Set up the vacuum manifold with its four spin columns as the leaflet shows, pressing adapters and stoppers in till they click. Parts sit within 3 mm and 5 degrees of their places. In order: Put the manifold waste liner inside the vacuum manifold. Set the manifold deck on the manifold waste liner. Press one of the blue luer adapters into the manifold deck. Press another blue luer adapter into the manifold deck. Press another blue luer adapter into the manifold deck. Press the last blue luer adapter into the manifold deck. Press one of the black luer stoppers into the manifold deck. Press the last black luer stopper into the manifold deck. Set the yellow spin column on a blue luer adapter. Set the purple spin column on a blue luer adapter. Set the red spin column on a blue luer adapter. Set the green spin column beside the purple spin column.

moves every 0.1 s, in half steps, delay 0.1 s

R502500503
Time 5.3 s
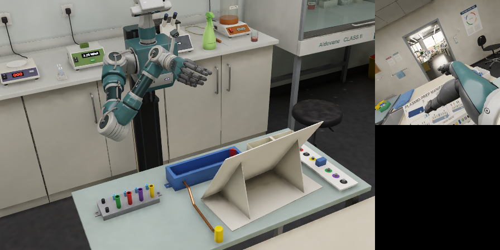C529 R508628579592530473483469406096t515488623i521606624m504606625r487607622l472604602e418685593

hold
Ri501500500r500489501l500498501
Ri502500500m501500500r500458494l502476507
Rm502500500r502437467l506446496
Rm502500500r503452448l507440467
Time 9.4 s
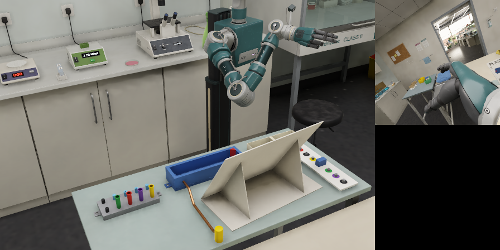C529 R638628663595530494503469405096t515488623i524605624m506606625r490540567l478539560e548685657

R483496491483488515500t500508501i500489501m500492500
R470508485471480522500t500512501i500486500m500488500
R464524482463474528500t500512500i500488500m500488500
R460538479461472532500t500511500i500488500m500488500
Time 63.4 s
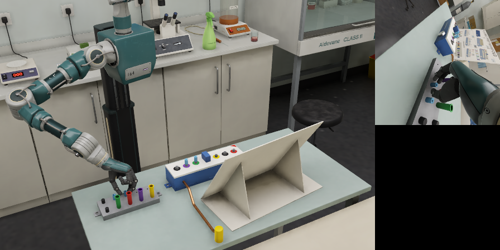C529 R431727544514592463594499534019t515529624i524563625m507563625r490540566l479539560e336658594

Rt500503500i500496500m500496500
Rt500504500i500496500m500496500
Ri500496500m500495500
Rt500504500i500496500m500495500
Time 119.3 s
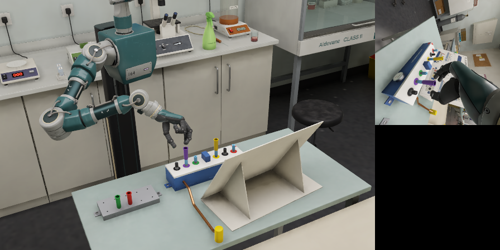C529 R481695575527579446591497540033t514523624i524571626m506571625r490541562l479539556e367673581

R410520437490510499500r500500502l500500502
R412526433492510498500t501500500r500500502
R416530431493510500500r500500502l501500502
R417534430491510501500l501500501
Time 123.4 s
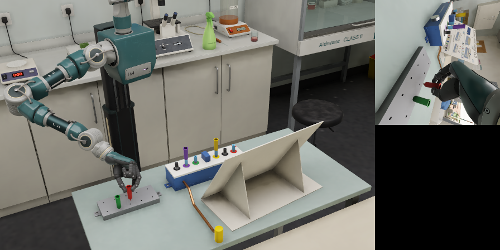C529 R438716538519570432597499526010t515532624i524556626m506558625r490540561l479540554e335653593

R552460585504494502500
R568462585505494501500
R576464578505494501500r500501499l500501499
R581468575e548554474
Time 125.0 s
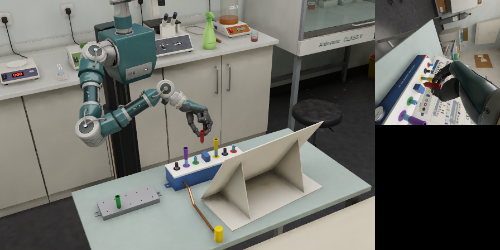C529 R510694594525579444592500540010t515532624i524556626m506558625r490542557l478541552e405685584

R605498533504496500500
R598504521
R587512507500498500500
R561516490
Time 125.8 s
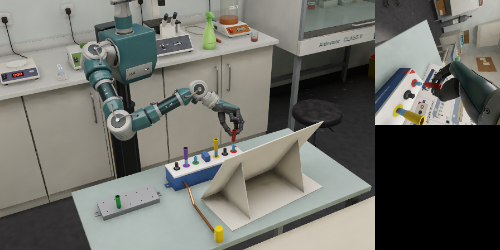C529 R535698596525581447591500542010t515532624i524556626m506558625r490542557l478541552e427683590

hold
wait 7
R500502500
R502506499497500499500
R502508499
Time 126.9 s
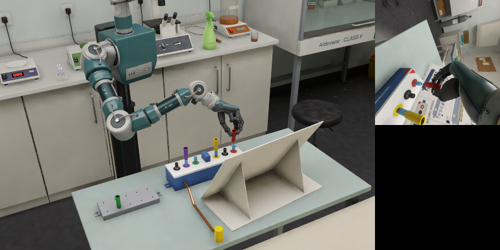C529 R535698596526581447591499542010t515532624i524556626m506558625r490542557l478541552e426683590

R501506502499500498500
R499506503
R500508504499500498500
R497510506493500495500
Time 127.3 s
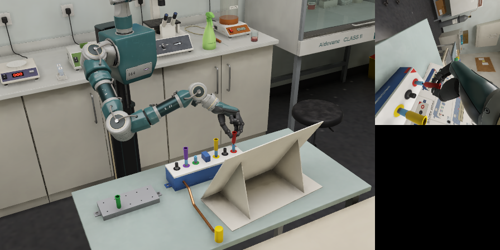C529 R535700596526580446591499542010t515532624i524556626m506558625r490542557l478541552e426684590

R496510509489500493500
R496506509491500493500
R499500505
hold
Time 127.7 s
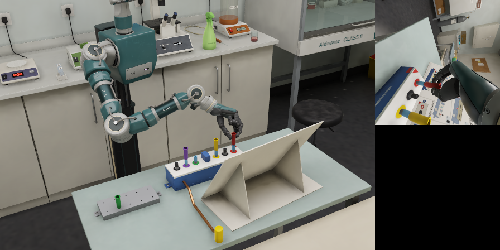C529 R535701596529576442591497542010t515532624i524556626m506558625r490542557l478541552e424686591

hold
R501506502
R501512502
hold
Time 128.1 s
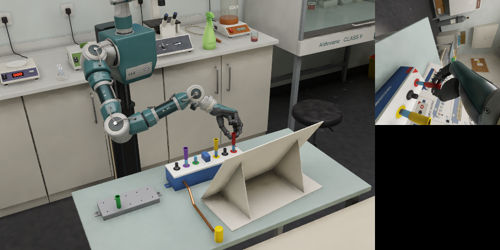C529 R535702596530576442591497542010t515532624i524556626m506558625r490542557l478541552e423687591

hold
R499504503
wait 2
Rt501504499i500498499m500499499
R499502503t501500500i500499500m500499500
R499500503t500499500i500501500m500501500
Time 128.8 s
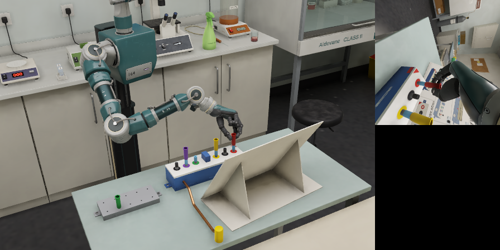C529 R535702596530576442591497542010t514532624i524556626m506558625r490542557l478541552e423687591

R501498502t500498500i500502500m500502500
R501498502t500498500i500503500m500503500
R500494504t500497500i500503500m500503500
R493482516t501493500i500511500m500508500r500499502l500499502
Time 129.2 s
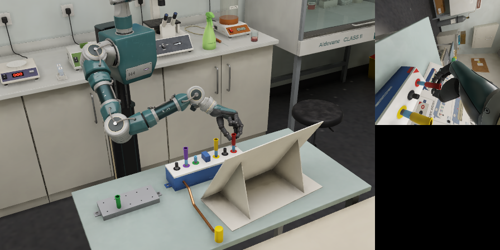C529 R535702596529576442591497542016t514529624i524559626m506561625r490542557l478541552e423687591

R486468527t501492500i500512500m500510500r501497503l501497503
R468464533t501496500r500499506l500498505
R449468528
R423480508497500499500r500500503l500500502
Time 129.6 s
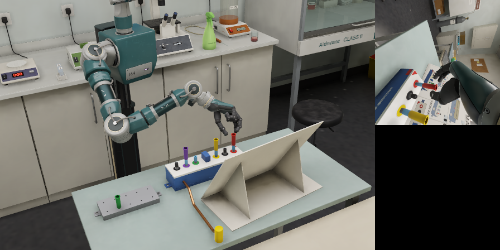C529 R530696601530576442590497543034t515522624i524571626m506571625r490540562l478539556e421686590

R405490488r500500502l501500502
R395500471498500501500r500500502
R396504461498500501500r500500502l501500502
R400506456
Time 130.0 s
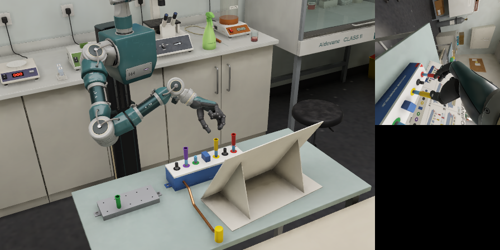C529 R513694598530575441590497543034t515523624i524572626m506571625r490540564l479539558e407687586

R404508454498500501500r500500501e380474485
R405510449e376466489
R406512446496502500500e374460499
R406514446
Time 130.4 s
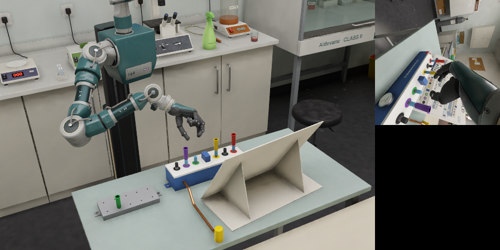C529 R490696586531574440590497543034t515523624i524572626m506571625r490540566l479539559e375681582

R409512447
R409514444498500501500
R411516443
R410518441498500501500
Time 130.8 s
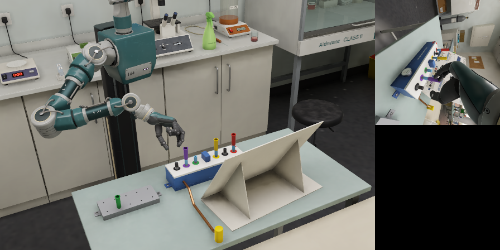C529 R473699575530572438591498542034t515523624i524572626m506571625r490540566l479539559e357672585

R412518440
R414518437497500499500
R416520436
R417522437
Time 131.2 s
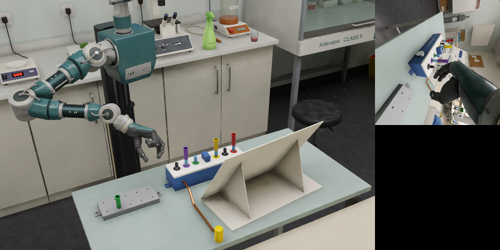C529 R455703562531572437590499543034t515523624i524572626m506571625r490540566l479539559e339655591

R420524438
R428524440497500499500
R439522443
R446522448
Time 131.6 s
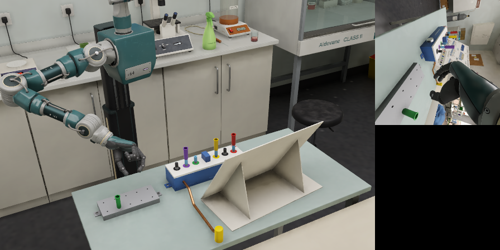C529 R438708548531571436590499543034t515523624i524572626m506571625r490540566l479539559e331644595

R452526445
R463528448
R480526458
R494520474
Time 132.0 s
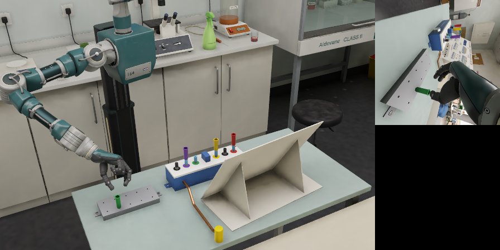C529 R427714534531571436591499542034t515523624i524572626m506571625r490540566l479539559e331644596

R501508490
hold
R502498503
hold
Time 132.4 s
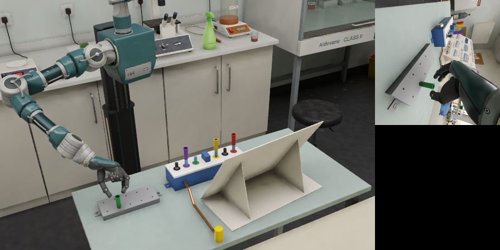C529 R426716531531570436591499542034t515523624i524572626m506571625r490540566l479539559e332646595

hold
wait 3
R504496502
hold
hold
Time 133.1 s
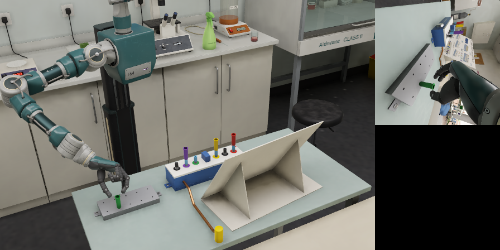C529 R426716531531570436591499542034t515523624i524572626m506571625r490540566l479539559e332646595

hold
R503508498t500504500i500494500m500496500
R506520490498500501500t500505500
R507526489t500505500i500494500m501495500
R505522493t500504500i499493500m501495500
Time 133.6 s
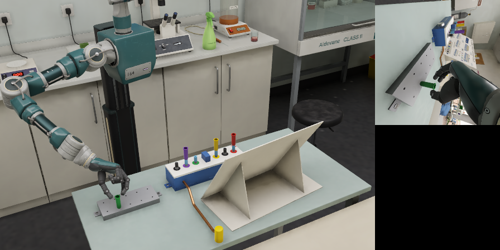C529 R427718530530570436591500542027t515526624i524567626m506568625r490540566l479539559e333648594

R503512498t500504500i500494500m500495500
Rt500504500i500493499m500495500
Rt500504500i500493499m500495500
Rt500502500i500498500m500495500
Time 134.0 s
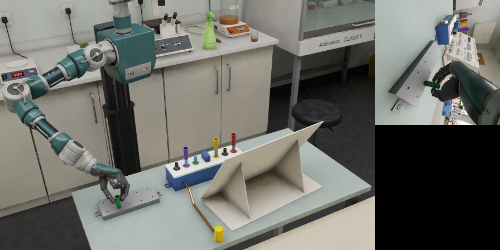C529 R427722528530570436591500542015t515531624i524560626m506562625r490540566l479539559e334651594

Rt500499500i499500500m500495500
Rm500495500
Rt500503499i500498499m500500499
Rt501509498i500496499m500499499r500500499
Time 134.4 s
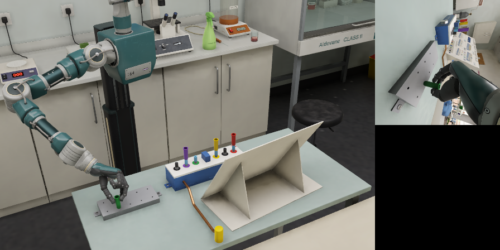C529 R427721528530570436591500542013t515529625i524558626m507556626r490540566l479539559e334651594

R502496503t501512498i499495499r500500497l500500498
R500484504t500509498m500497499
R501470509t500506498r500500497l501500497
R501460530i499494498r500500497
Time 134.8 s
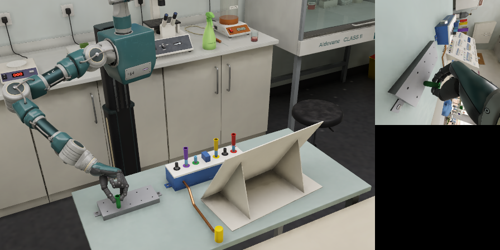C529 R427721529530570436591500542011t515533625i524559626m507558625r490540564l479539558e334650594

R506460554r500500497l501501497
R517458569503502501500t501506499i499495498r500501498l500501498
R532458574505504501500
R547462572505502501500
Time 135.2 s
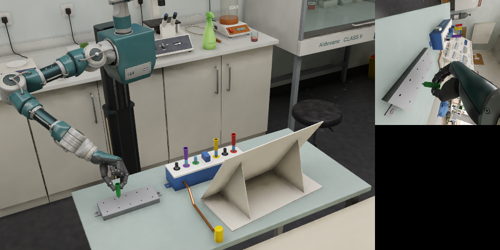C529 R428713538530571436591500542011t515531624i524557626m507557625r490540560l479540554e330642596

R554466568504502502500t501507498i500496499m499498499r500501499l500501499
R559468565505502504500
R568468569506504503500
R576468571505504501500
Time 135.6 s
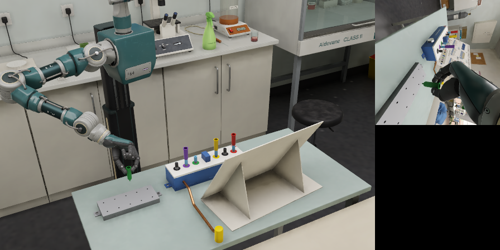C529 R438705551528573438591500541010t515532624i524558626m506557625r490541559l479541554e331642596

R582468568505504501500
R585468566505504501500e558562461
R590472563505504501500i498494498e576566456
R593474559505502501500
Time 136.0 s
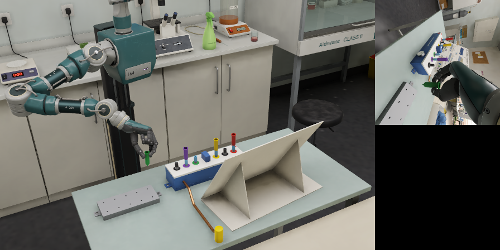C529 R457698567525577441593499538010t515532624i525558626m506557625r490542559l479541553e344658587

R594480554505502501500
R597482550505504501500
R600488544504504502500
R600492532504502502500
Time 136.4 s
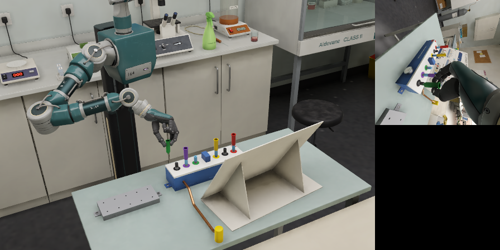C529 R474695577523579443593499536010t515532624i524558626m506557625r490542559l479541553e362669581

R592502515
R578512498503500501500
R554518485t502507499r499501499l500500499
R531516482
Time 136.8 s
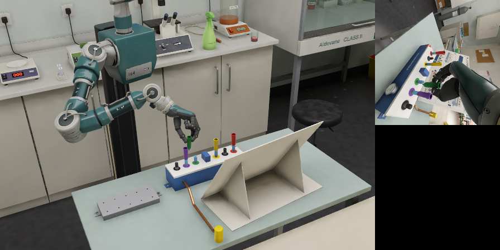C529 R493695581521581445594500535010t515532624i524558626m506557625r490542559l479541553e385676578

R512508488r500501499
Rt502507498i499493497r500500499
Rt502505499i499495498m500499500
R500500504r500499501l500500501
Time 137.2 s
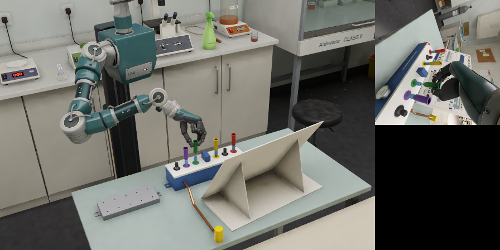C529 R497697578521581446594499535010t515532625i524558626m506557625r490542558l478541553e388677578

hold
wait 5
R499500503
hold
hold
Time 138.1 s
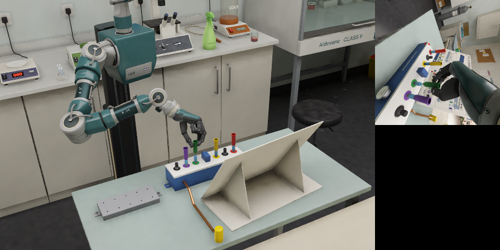C529 R497698578521581445594499535010t515532625i524558626m506557625r490542559l478541553e387677579

hold
R500502500
R499506498
R500508500
R501506502
R502506503
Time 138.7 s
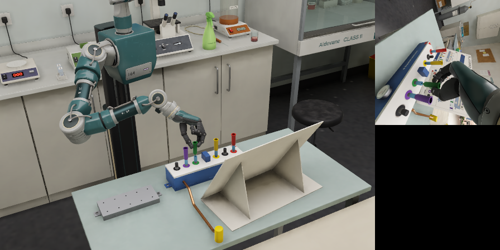C529 R497699577521581445594499535010t515532625i524558626m506557625r490542559l478541553e387677579

R499508503
R499508503499500498500
R498506504500502496500
hold
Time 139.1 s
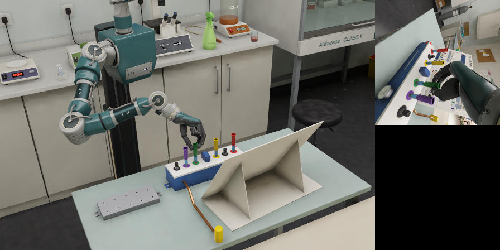C529 R497701577522581445594499535010t515532625i524558626m506557625r490542559l478541553e386679580

R499500503
hold
hold
hold
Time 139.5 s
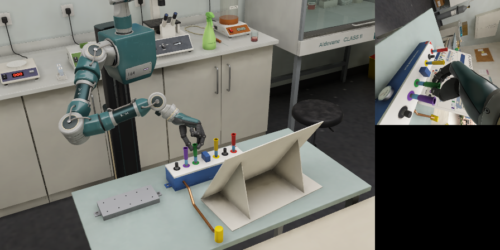C529 R497701577522581445594498534010t515532625i524558626m506556625r490542559l478541553e385679580

R499506503
R499512503
hold
hold
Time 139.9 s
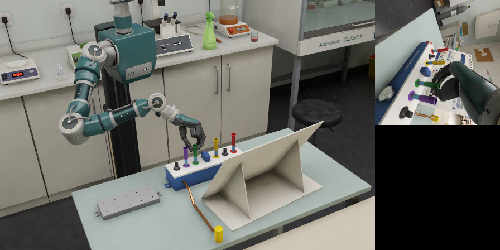C529 R497702577522581445594497534010t515532625i524558625m506557625r490542559l478541553e385679580

Rt501506498
R501504502t501507498i499495498
Rt502508498i499494498r500501499
Rl501500499
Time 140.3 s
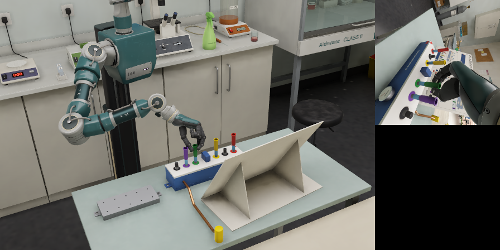C529 R497702577522581445594497534010t514532624i524558625m506557625r490542559l478541553e385679580

Rt502506499i499496499
R499502503t501502500i499499500r500499500l500501500
R499500503t500499500i500501500m500501500r500499501l499500501
Rt500499500m500502500
R499498503t500498500i500502500m500502500
Rt500497500i500502500m500503500
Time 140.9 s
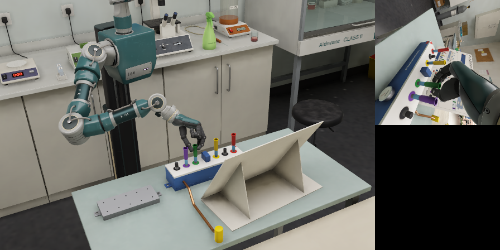C529 R497702577522581445594497534013t514531625i524559626m506558625r490541559l478541553e385679580

R500492504t500495500i500507500m500507500r500500501l501500501
R496480514t501490500i500511500m500513500r500500502l501499503
R491464528t501491500i500512500m500513500r500500503
R482454545r500501503l501499503
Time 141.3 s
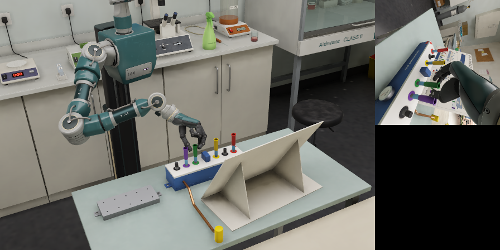C529 R496701578522581445594498534026t514525625i524566626m506566625r490541560l478540555e385679580

R476450558r500500502l501499503
R472452567r500500502l500500502
R469456569l500500502
R474464559r500499501e507488491
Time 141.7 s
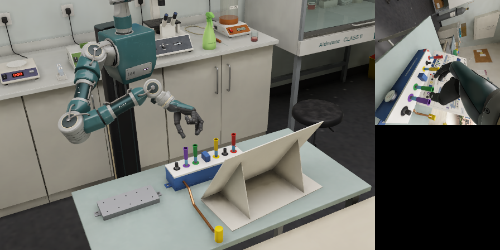C529 R492691589522581445594497534040t515519625i524574626m506574625r490542564l479539559e386677579

R481474543r500499501
R493486523r500499501
R499496510r500499501
hold
